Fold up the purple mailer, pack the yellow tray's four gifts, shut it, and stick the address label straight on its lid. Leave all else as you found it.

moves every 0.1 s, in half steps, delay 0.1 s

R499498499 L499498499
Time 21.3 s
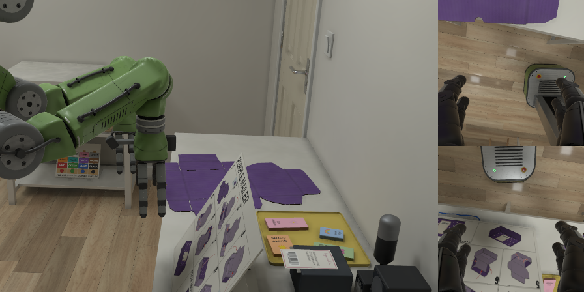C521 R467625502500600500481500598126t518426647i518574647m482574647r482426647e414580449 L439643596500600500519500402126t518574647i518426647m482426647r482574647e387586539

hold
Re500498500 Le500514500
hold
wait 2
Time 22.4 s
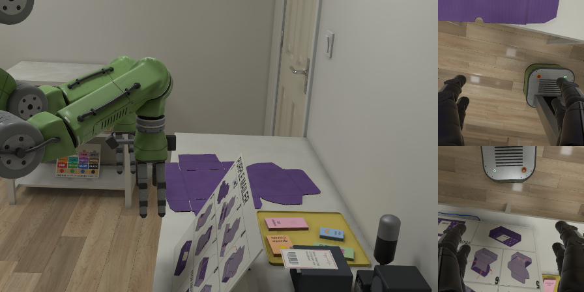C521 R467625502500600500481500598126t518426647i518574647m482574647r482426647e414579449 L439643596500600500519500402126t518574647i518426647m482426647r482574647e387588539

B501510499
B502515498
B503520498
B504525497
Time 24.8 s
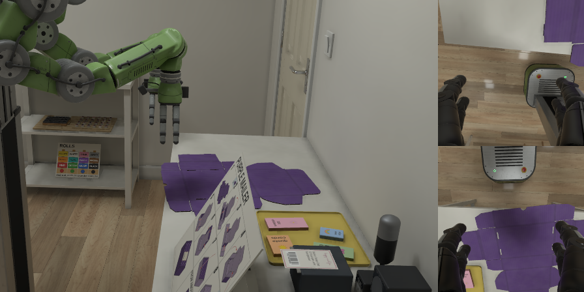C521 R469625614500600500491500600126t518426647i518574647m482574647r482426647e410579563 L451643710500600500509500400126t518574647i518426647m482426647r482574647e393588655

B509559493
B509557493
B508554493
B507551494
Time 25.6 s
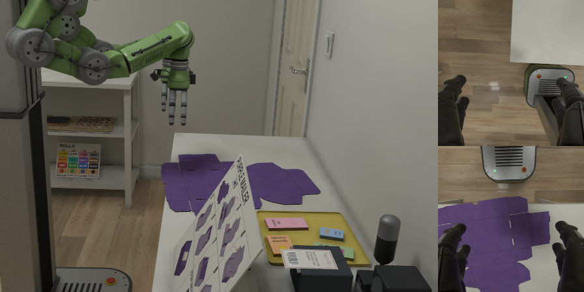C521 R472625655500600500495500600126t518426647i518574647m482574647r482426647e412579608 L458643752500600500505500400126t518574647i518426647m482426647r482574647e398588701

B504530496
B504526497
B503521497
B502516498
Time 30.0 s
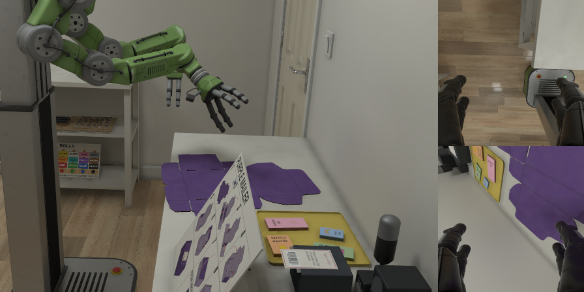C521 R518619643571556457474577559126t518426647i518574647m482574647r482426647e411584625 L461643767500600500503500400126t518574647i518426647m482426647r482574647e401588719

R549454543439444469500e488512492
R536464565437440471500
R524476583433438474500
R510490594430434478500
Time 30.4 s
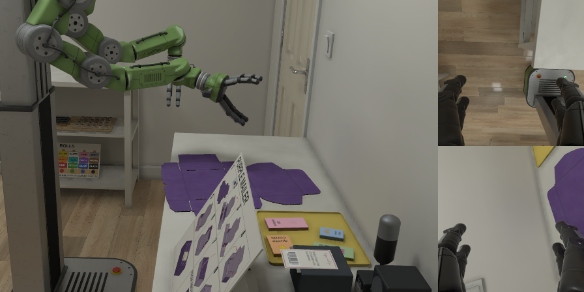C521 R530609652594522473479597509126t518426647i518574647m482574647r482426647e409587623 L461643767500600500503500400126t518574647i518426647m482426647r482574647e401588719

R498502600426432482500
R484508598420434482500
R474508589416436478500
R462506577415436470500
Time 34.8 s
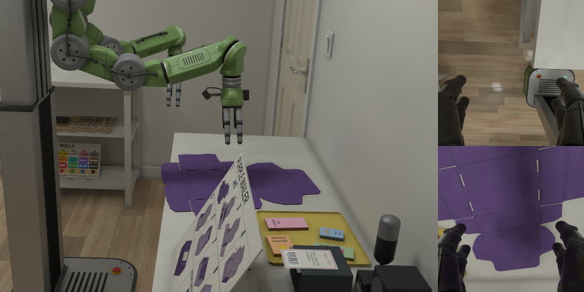C521 R516632634507600500496500600126t518426647i518574647m482574647r482426647e437585622 L461643767500600500503500400126t518574647i518426647m482426647r482574647e401588719

R498528498e500536500 L498528500e500534500
R498540498e500544500 L498538500e500544500
R498536500e502538500 L500534500e502538502
R498524500e502524500 L498524498e502524500
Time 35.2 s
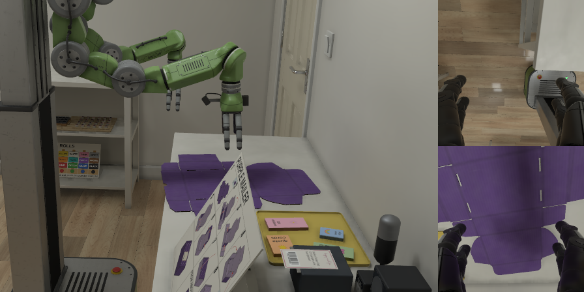C521 R516637634507600500496500600126t518426647i518574647m482574647r482426647e437591622 L461649767500600500503500400126t518574647i518426647m482426647r482574647e401593719

Re502508500 Le500508500
hold
hold
hold
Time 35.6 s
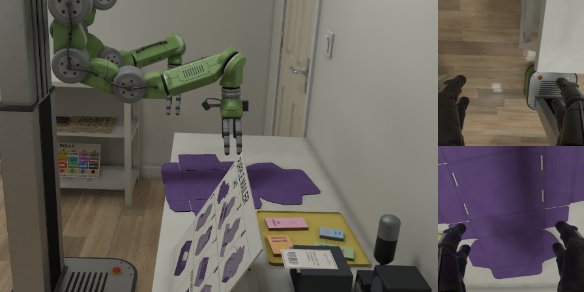C521 R516640634507600500496500600126t518426647i518574647m482574647r482426647e437594622 L461652767500600500503500400126t518574647i518426647m482426647r482574647e401597719

hold
Lt500501500i500499500m500499500r500501500
Lt500508496i500492496m500492496r500508496
Lt500517489i500482490m500482490r500518490
Lt500523484i500476485m500476485r500524485
Lt500519485i500479486m500479486r500521486
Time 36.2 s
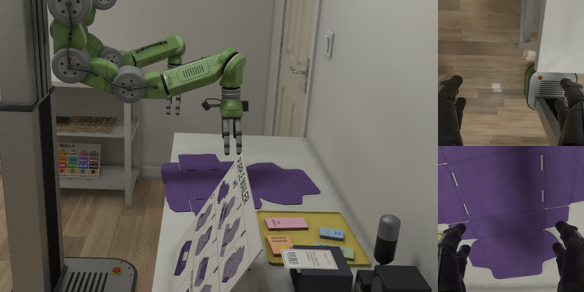C521 R516641634507600500496500600126t518426647i518574647m482574647r482426647e437594622 L461652767500600500503500400126t518582642i518418643m482418643r482582643e401597719

Li500488490m500488490r500512490
hold
hold
hold
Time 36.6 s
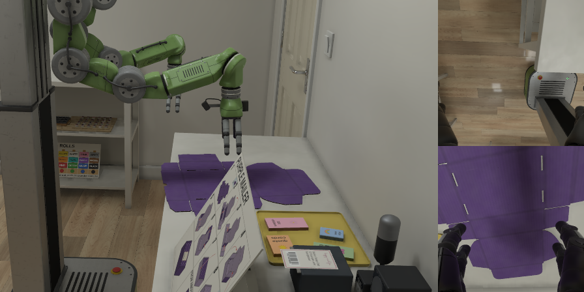C521 R516641634507600500496500600126t518426647i518574647m482574647r482426647e437594622 L461652767500600500503500400126t518601628i518399630m482399630r482601630e401597719

Rt500499499i500501499m500501499r500499499
Rt500492496i500508496m500508496r500492496
Rt500482489i500518490m500518490r500482490
Rt500477484i500524485m500524485r500476485
Rt500481485i500521486m500521486r500479486
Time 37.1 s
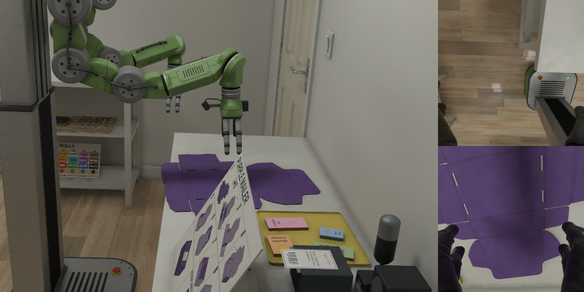C521 R516641634507600500496500600126t518413639i518585641m482585641r482415641e437594622 L461652767500600500503500400126t518601627i518400630m482400630r482600630e401597719

hold
Rr500494495
Rm500502498
hold
R500502498t500505504i500494503m500494503r500506503 L516498492500506500500t500495504i500506503m500506503r500494503
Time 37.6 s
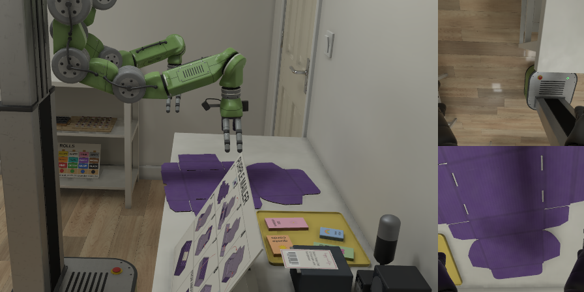C521 R516641634507600500496500600126t518399627i518602629m482602629r482398629e437594622 L461652767500600500503500400126t518601627i518400630m482400630r482600630e401597719

R504506496t500511509i500488507m500488507r500512507 L555498477500522498500t500489509i500512508m500512508r500488508
R506510494500498502500t500511509i500488507m500487508r500513508 L583498464500532498500t500489509i500513508m500513508r500487508
R508512492500496502500t500511508i500488507m500488508r500512508 L587498452500536498500t500489508i500512508m500512508r500488508
R510512492500496502500t500512508i500490507m500489507r500512508 L573496440500536496500t500488508i500510507m500510507r500489507
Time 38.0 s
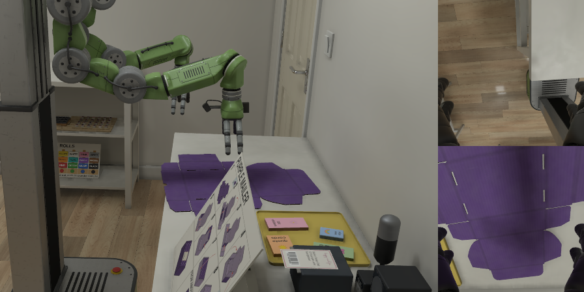C521 R517642634506600500496500600126t518408635i518592635m482592635r482408635e438595622 L471652763500600500490500401126t518592635i518410637m482410637r482590637e406596721

R508512492498496502500t500512508i500488508m500488508r500511508 L558496425500536494500t500488507i500512507m500512507r500488507
R506510492t500510507i500489507m500489507r500511507 L542494415500536492500t500489507i500512506m500512506r500489506
R504512492500498502500t500509504i500488505m500489505r500512504 L532494407500536490500t500492505i500512504m500512504r500489504
R506510494500496502500t500508502i500488503m500488503r500514503 L526494403502536492500t500493503i500510502m500510502r500490502
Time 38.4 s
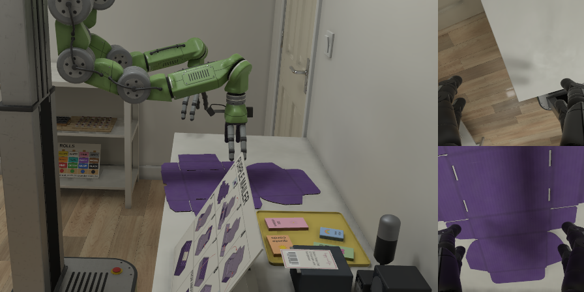C521 R519645633504600500493501600126t518422645i518579644m482579644r482421644e441595622 L485652748503600500464501407126t518578644i518423645m482423645r482576645e410596720

R508512494500496502500t500508501i500490501m500489501r500511501 L520494400502536492500t500493501i500511501m500511501r500489501
R510512494500498502500i500489500m500488500r500512500 L514494402500536492500t500493500i500512500m500512500r500488500
R508512494500498502500t500504500i500488500m500489500r500511500 L502494404502536492500t500493500i500511500m500511500r500489500
R508510494500496500500t500506500i500488500m500489500r500511500 L492494404502534490500t500491499i500511499m500511499r500490499
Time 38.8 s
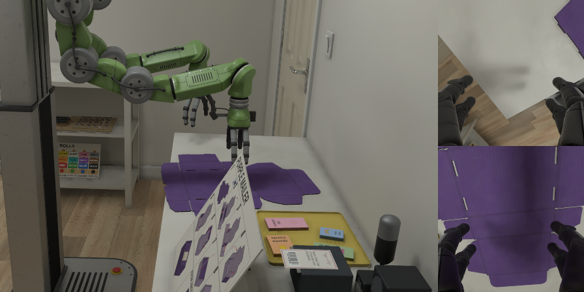C521 R521648631502600500491500600116t518432647i518565647m482564647r482437647e444594622 L489651727509600501441506420114t518568647i518438647m482438647r482562647e408597716

R506512494500496502500t500509500i500488500m500489500r500511500 L480494404502534488500t500491500i500511500m500511500r500489500
R506510494t500510500i500488500m500489500r500511500 L472492405504534488500t500491500i500512500m500512500r500489500
R506512494500496502500t500509500i500488500m500489500r500511500 L466492407504534488500t500491500i500512500m500512500r500488500
R508512494t500509500i500495500m500495500r500504500 L466492407504534488500t500491500i500512500m500512500r500488500
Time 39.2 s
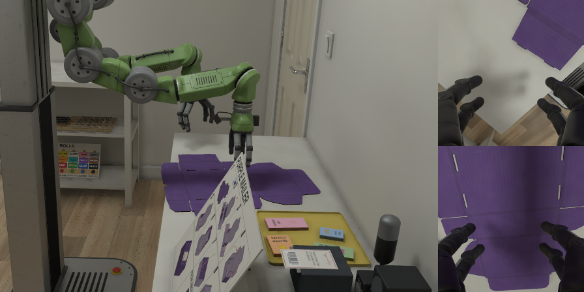C521 R523651630500600500489500599092t518442647i518550647m482550647r482451647e446594621 L486649706517599502423514438089t518557647i518452647m482452647r482549647e400598714

R508514494500498502500t500509500i500495500m500495500r500504500 L466494407506534488500t500491500i500512500m500512500r500488500
R508514494500498502500t500510500m500496500r500503500 L472496425510546490500t500491500i500512500m500512500r500488500
R508514496500496500500t500500499i500496500r500504500 L483498462516572496500t500490500i500512500m500512500r500488500
R506514496498496500500t500511499i500479497m500479497r500521497 L494498490522594501500t500491500i500512500m500512500r500488500
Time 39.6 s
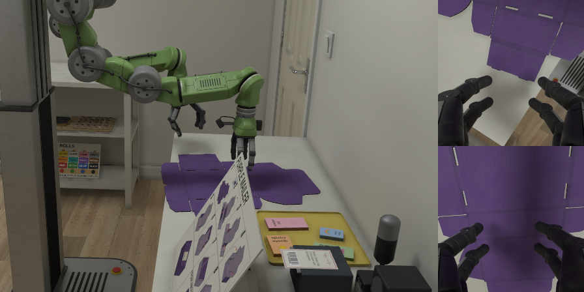C521 R525654629498600500486500599073t518453647i518542647m482543647r482457647e449593621 L480648688526597502410525463063t518545647i518466647m482466647r482535647e393599715

R506516496498496502500t500501500i500499500m500499500r500501500 L500498500526602503500t500488500i500505500m500505500r500489500
R504518496t500504500i500504500r500496500 L498500502528602503500t500488500i500505500m500505500r500495500
R504520496500498500500i500510501 L498500500526602501500t500487500i500504500m500504500r500496500
R502522496500498500500 L498500500526602501500t500497499i500505499m500505499r500495499
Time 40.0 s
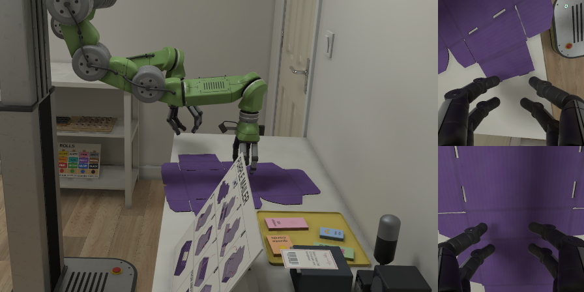C521 R527658628497600499484500599062t518458647i518536646m482536647r482464647e452593621 L480648686526597501410524536039t518531647i518476647m482476647r482522647e393601715

R502524498m500502500r500498500 L498498500528602501500t500487496i500521493m500521493r500479493
R502528498 L498498500528602501500t500495500i500501500m500501500r500501500
R500532500 L498500500528602501500t500490497i500511496m500511496r500490496
R498536500 L500498502528602501500t500502502i500490503m500490503r500510503
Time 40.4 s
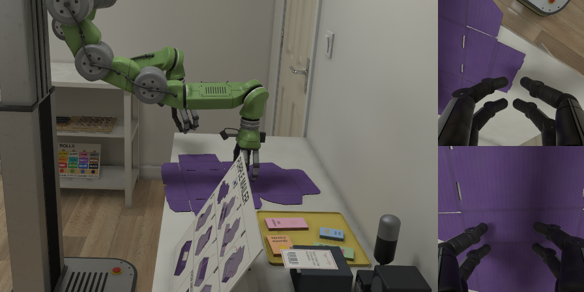C521 R528663627496600499483500598065t518459647i518540646m482541647r482460647e453594621 L479648686526597501460510591014t518519645i518489644m482489644r482510644e393603715

R498536500 L498498500528604501500
R498528512500502500500 L498500500528602501500i500491503m500491503
R495514534500504500500 L498500500528602501500
R493510554500506502500 L498500500528602503500
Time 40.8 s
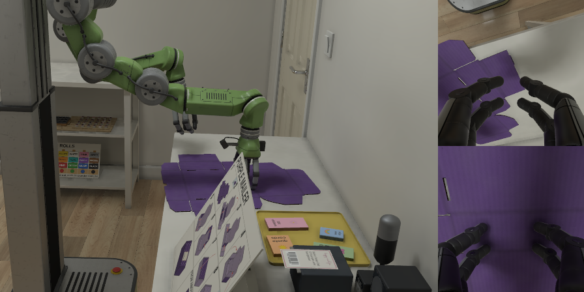C521 R528670628497600499483500599065t518459647i518540646m482539646r482458646e454595621 L479648686526596501534490593024t518520647i518481646m482481646r482519646e394605715

R493510562500506502500m500505501 L500500500528602503500
R491510562500506504500r500504500 L502500502528602501500
R491510562500506504500m500508501r500505500 L500500502526602501500
R491510562502506504500m500509501 L492504498522584499500
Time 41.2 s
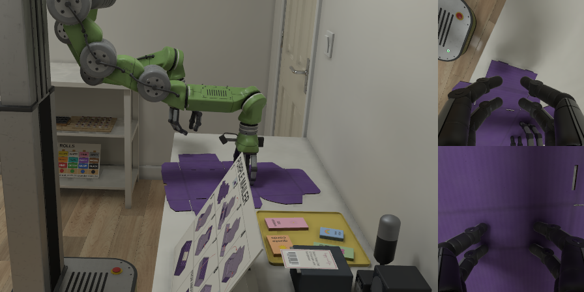C521 R528670639497600499488501599065t518459647i518540646m482535646r482456646e455593626 L479648686526597501588476541025t518521647i518480647m482480647r482520647e395607715

R489510562502506504500m500511502 L474516491512544492500
R489510562500508504500m500510502r500504501 L460526489504512488500
R487510560500506504500m500510501 L458528487500500486500
R489510560500506504500 L458528487500500486500
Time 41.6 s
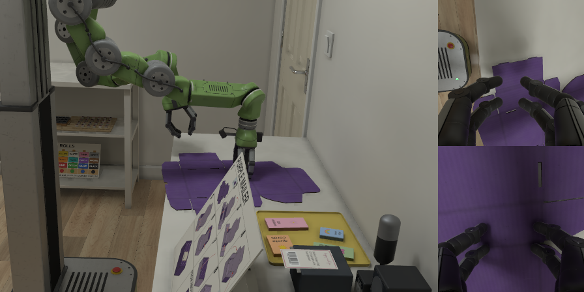C521 R527670652496600500493500600065t518459647i518541646m482538646r482458646e457591632 L475651685530595501595470502025t518521647i518480647m482480647r482520647e389609718

R489512560500506506500m500510501 L458530487500500486500
R489514550500506506500r500503501 L458530487500500486500
R489518526 L458530487500500486500
R490520508 L458528487498500486500
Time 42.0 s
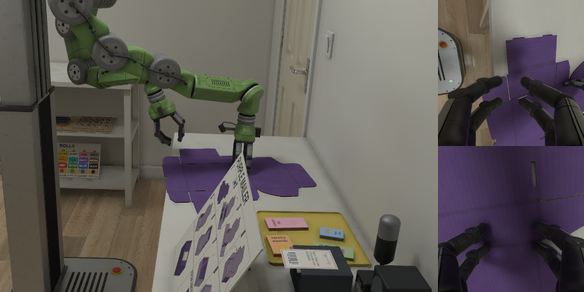C521 R527670663495600499497500600065t518459647i518541646m482541646r482458647e461586638 L466657682540592502591460502025t518521647i518480647m482480647r482520647e380609726

R490520502m500509502 L460528487498500486500
Rr500505501 L468524489500500488500
Rr500506500 L484514496
hold
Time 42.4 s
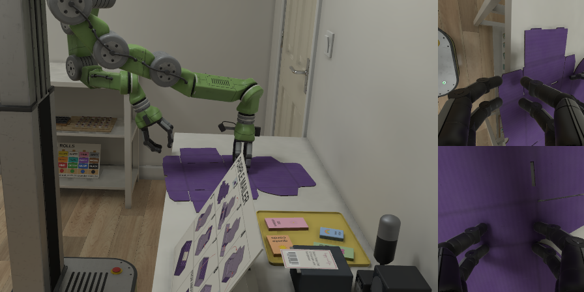C521 R527670665495600500498500600065t518459647i518541646m482540646r482457647e461586639 L458662679550587502587450502025t518521647i518480647m482480647r482520647e376608736

Rm500511501r500507500 L502500500
Rr500508500
Le498518502
Rm500511501r500508500
